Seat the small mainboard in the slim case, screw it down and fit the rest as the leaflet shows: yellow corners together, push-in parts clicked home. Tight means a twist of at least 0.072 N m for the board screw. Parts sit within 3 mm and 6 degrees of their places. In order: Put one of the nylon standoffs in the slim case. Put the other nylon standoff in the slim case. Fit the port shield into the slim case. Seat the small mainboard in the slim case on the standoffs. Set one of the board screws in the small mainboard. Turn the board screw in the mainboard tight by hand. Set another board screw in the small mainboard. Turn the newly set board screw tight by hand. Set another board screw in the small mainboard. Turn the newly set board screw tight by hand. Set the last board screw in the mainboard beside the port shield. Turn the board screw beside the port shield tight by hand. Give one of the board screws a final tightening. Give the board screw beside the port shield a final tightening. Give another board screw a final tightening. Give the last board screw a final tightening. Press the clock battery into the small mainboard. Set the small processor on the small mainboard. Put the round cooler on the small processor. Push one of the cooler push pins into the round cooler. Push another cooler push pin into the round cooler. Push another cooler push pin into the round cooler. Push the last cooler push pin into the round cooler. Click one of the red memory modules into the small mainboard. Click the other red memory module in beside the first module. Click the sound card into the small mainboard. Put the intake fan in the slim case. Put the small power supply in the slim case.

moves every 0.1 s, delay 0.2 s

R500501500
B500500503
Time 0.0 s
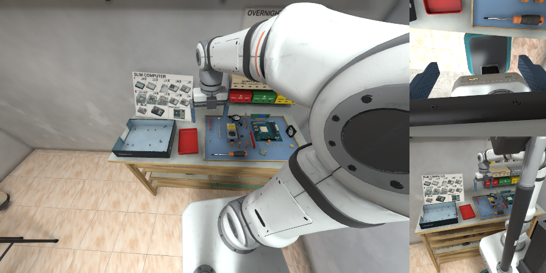C550 R508597352500600501599500512110e538519266

B500500510
B500500521
B500500534
B500500546
R499504500 B500500559
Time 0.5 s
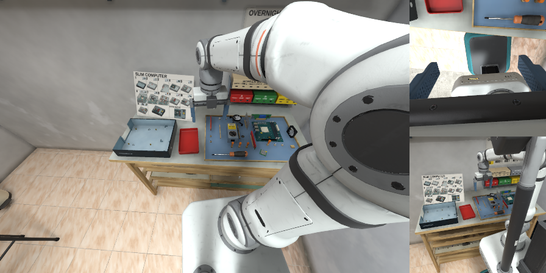C550 R508597352500600501599500512110e538519266

B501500571
R499504499 B500500582
B501501593
B501501601
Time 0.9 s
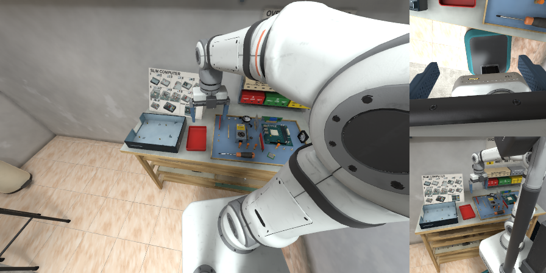C550 R508597352500600501599500512110e538519266

B501502608
R498505501500499500500 B500501614
B500501617
B502504617
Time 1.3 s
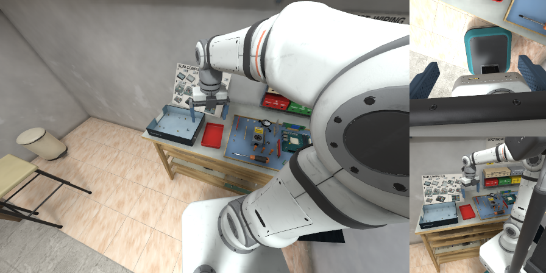C550 R508597351500600500599500513110e539519265

B502504618
B499500612
B499502609
B503507597
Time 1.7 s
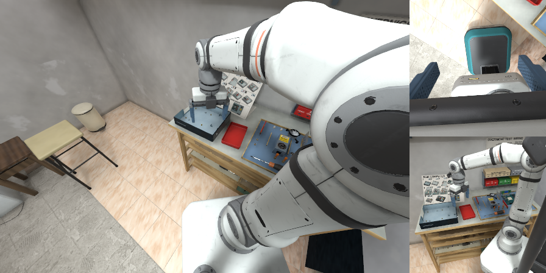C550 R508597351500600500599500513110e540519264

B500503584
R505503499 B498500577
B499504569
B498504561
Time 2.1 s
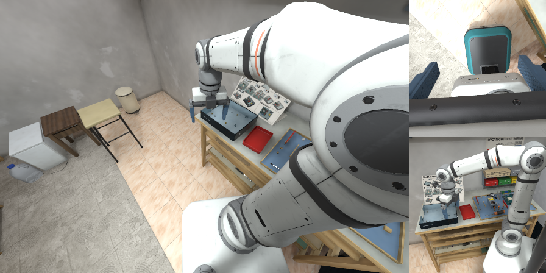C550 R507597351500600500599500513110e538519266

B497502552
B499504544
R499505502500501500500 B500505531
R498506503
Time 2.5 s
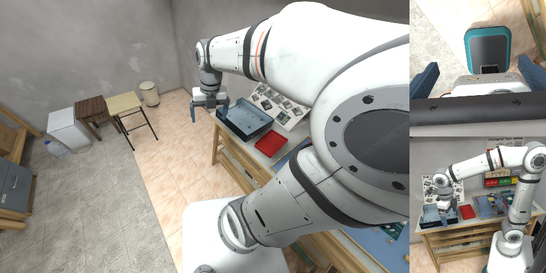C550 R507596352499600501599501513110e537519267

B505504510
B516504506
R497506504 B527503498
B535501490
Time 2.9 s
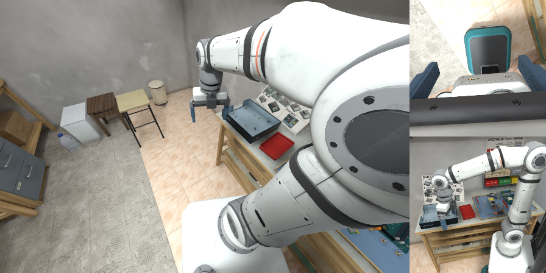C550 R508596352499600501599501512110e537519268

B539501490
B539500490
B535500490
B527500490
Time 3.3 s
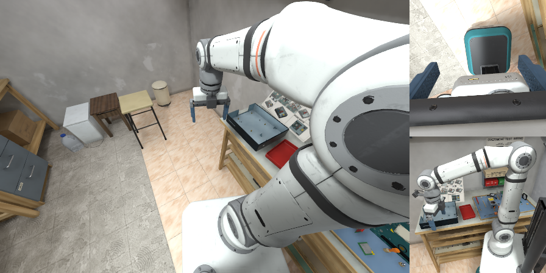C550 R508597352500600501599500512110e538519268

B516500490
B506500488
B501500481
R501503498 B500499472
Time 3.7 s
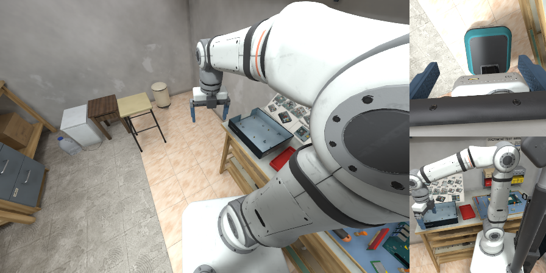C550 R508597351500600500599500512110e538519265

B500499461
R501504501 B499500448
B499500436
B499499424
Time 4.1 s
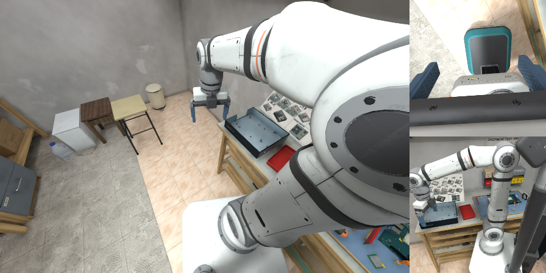C550 R508597351500600501599500512110e538519265

B500499412
R501504501 B500500401
R501504500 B500500392
B501499385
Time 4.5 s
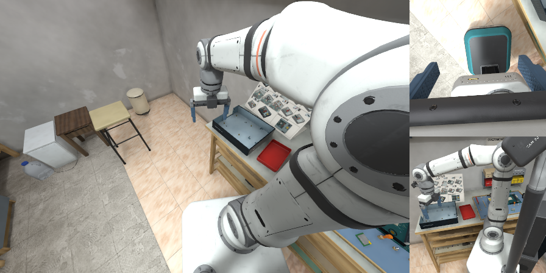C550 R508597352500600501599500512110e538519265

B500500382
R499504499500501500500 B500500381
B501497384
B500498388
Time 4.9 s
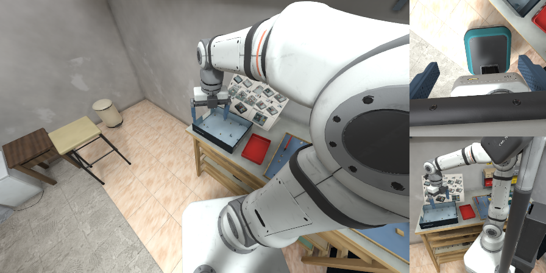C550 R509597352500600501599500512110e539519266

R499504499 B499500395
B502496408
B503496421
R500504502 B500499433
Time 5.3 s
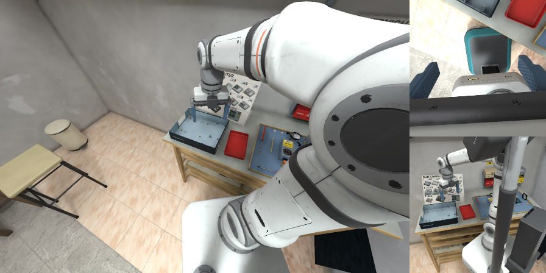C550 R509596352500600501599500511110e540519267

R495502495 B500497445
R500504500500499500500 B500496460
B500496471
hold
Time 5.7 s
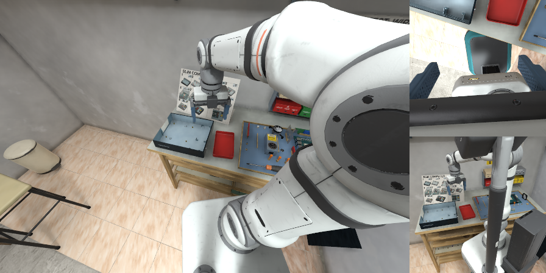C550 R508597352499600501599500511110e538519266

hold
R501504501
R499504500
hold
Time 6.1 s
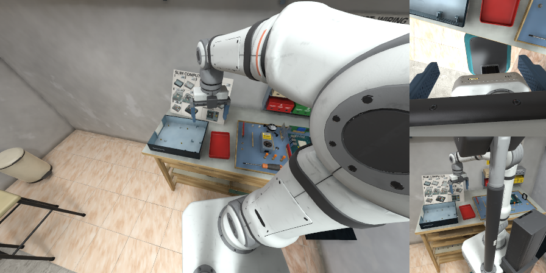C550 R508597352499600500599501512110e538519266

hold
hold
hold
hold
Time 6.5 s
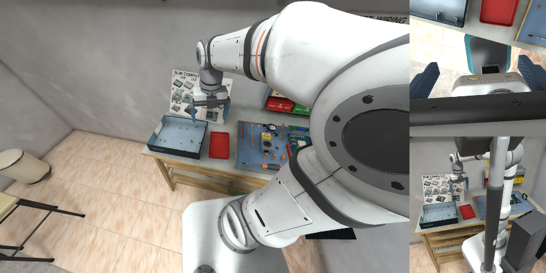C550 R508597352499600501599501512110e538519266

R507506506500500500460 B500500500
R515513513500500500460
R524521521500500500460
R530526524500501500500
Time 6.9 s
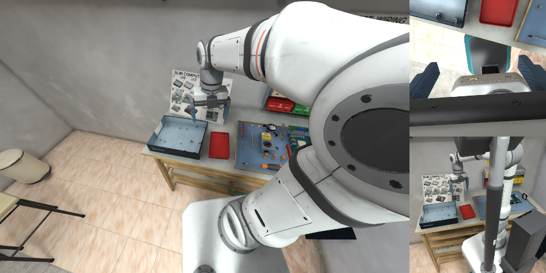C550 R510597353499600501599501512110e538519268

R533529527
R535531530
R536532531
R536531530501501499460
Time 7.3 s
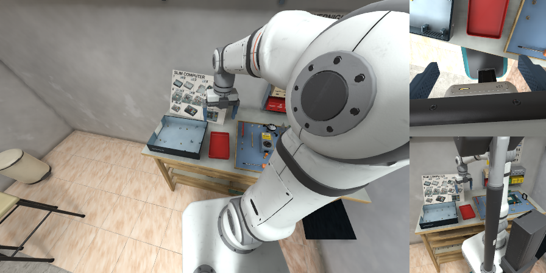C550 R525609366499600500599501511106e536519279

R535531530501502499460
R535531530500501499460
R536531530500501500460
R536531530501501500460
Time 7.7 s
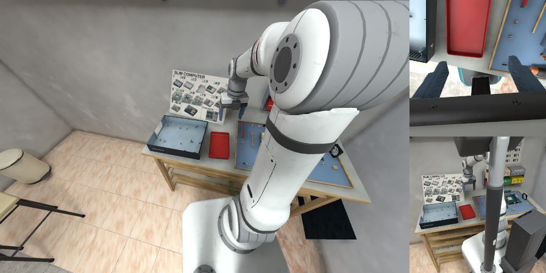C550 R538619377499600500600501509074e538522296

R536531530501501499461
R536532530
R535532530500501499500
R535532530
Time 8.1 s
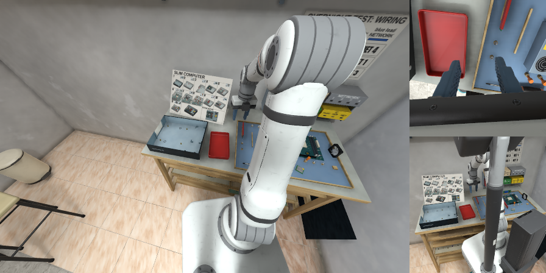C550 R553631390499600500600501508038e543528312

R535532530501501500500
R535533530501501500500
R534534529
R533535528500501499500
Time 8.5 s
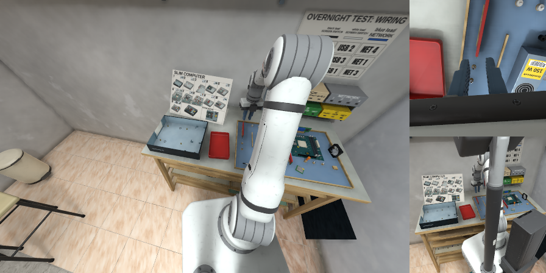C550 R569643403499600500600501507022e552538328

R530535526
R526534523501501499500
R517530516
R510524509
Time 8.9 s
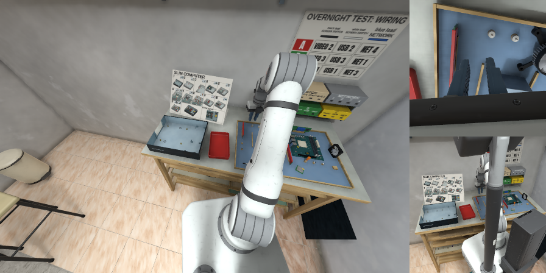C550 R582656414500600499600500506022e559551340

R504514503
R501507501
hold
hold
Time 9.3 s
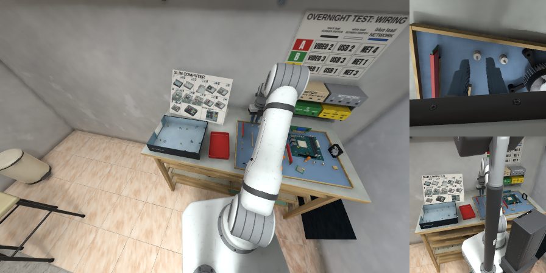C550 R586664418500600500600500505022e561556343

hold
hold
R500505499
R500507500
R500506500
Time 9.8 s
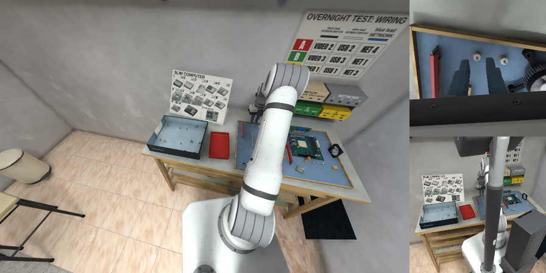C550 R586664418500600500600500505022e561556343

hold
hold
R499512499
R499519499
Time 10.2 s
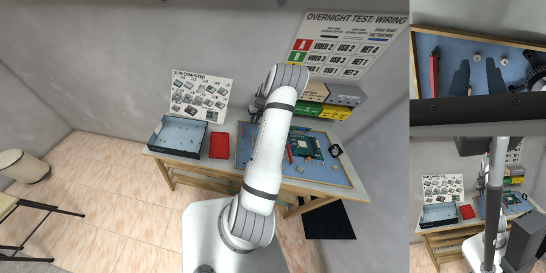C550 R586664418500600500600500505022e561556344

R499521499
R500518499
R500512499
hold
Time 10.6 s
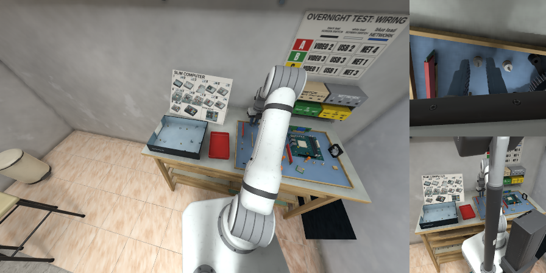C550 R586671417500600500600500505022e562559346

hold
hold
R500504500500500500478
hold
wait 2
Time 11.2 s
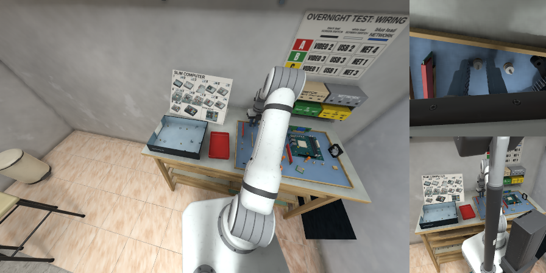C550 R586671417500600500600500505016e562559346

hold
hold
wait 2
R500498500
R500491500
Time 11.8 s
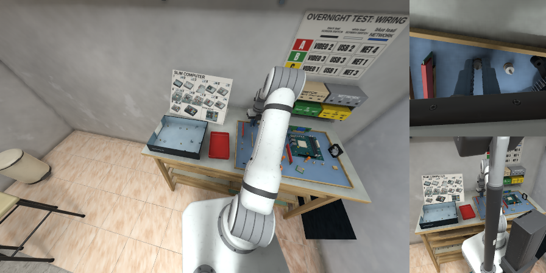C550 R586671417500600500600500505011e562559346

R500486500
R500485500
R500492500
hold
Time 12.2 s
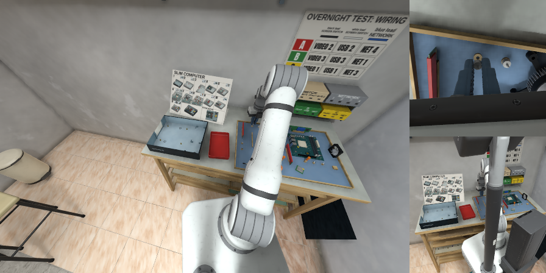C550 R586665417500600500600500505011e561556344

hold
hold
hold
R496494499
R489485497
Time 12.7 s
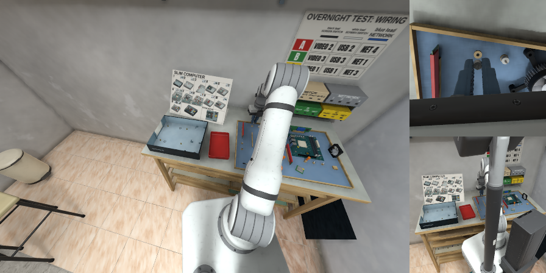C550 R586664417500600500600500505011e561555343

R475481494
R463484491
R454488490
R450492488
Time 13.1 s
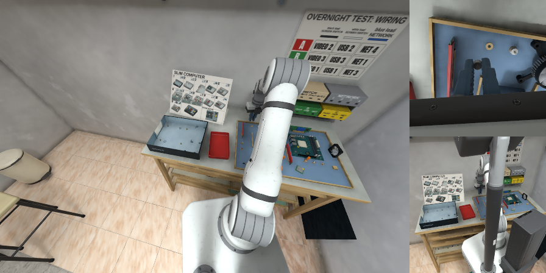C550 R576656415501600501600499505011e555549339

R449496488
R448499488
R448501488
R448502488
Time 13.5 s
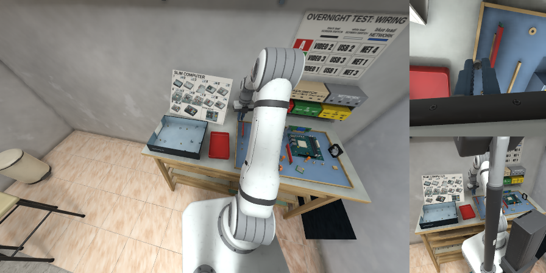C550 R554652410501600500600499505011e544542334

R448503488
R448503488
R448503488
R448504488
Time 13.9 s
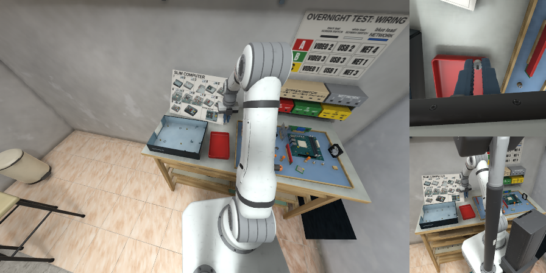C550 R531651405501600500600499505011e534539330

R448504489
R448503489
R448504488
R448504488
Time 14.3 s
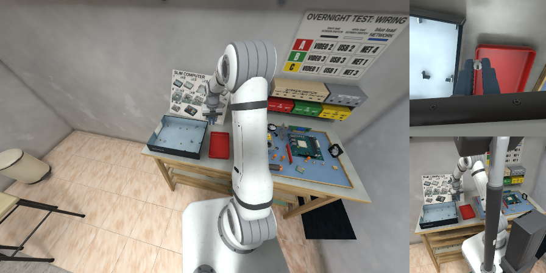C550 R508651400501600500600499505011e524538327

R447504488
R448504488
R448505488
R448506488
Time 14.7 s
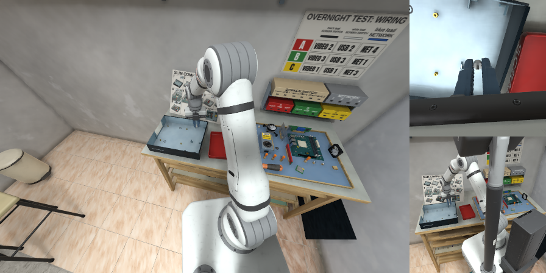C550 R486651395500600500600500505011e514539325

R448507489
R448509489
R449512489
R450515489
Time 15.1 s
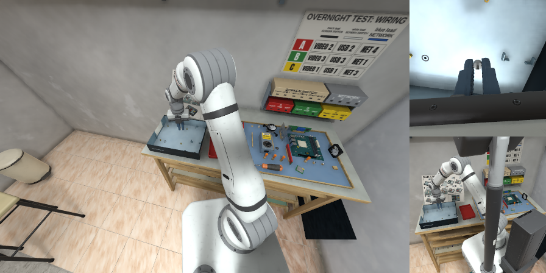C550 R460653389500600500600500505011e503542325

R455521489
R462526491
R476526495
R488523498
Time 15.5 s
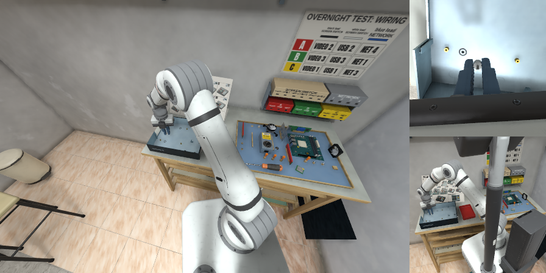C550 R444660385500600500600500505011e492549326

R496515499
hold
hold
hold
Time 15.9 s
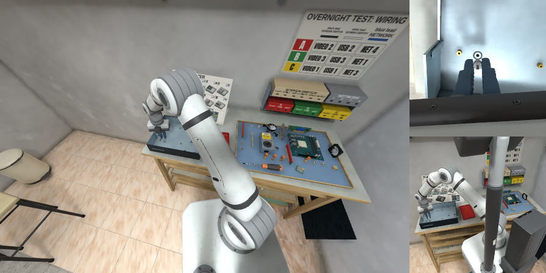C550 R440665385500600500600500505011e489553327

R501510499
R500516499
R500518499
R500515500
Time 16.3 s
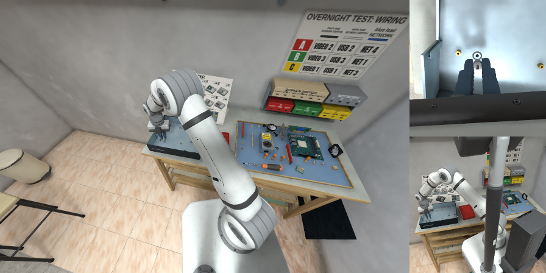C550 R440669384500600500600500505011e488554328

R501512500
R500509500
R500508500
R500508499
